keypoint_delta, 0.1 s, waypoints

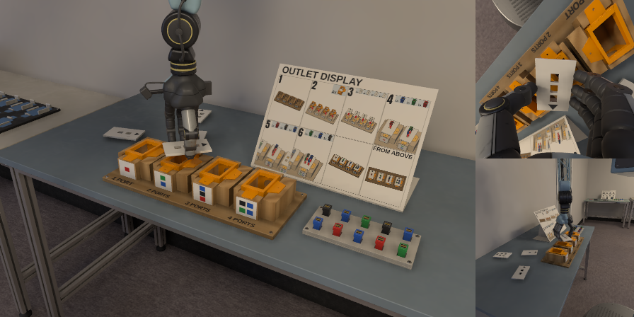R -122 454 972, 0 100 -1, -27 0 96, 65, tips 0 -46 176, 30 42 178, 0 42 178, -30 42 178. Camera 577, 1 46 89, 100 -1 0

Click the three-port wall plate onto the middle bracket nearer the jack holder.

R540500481521500526481500474t500515498i500492499m500492499r500492499
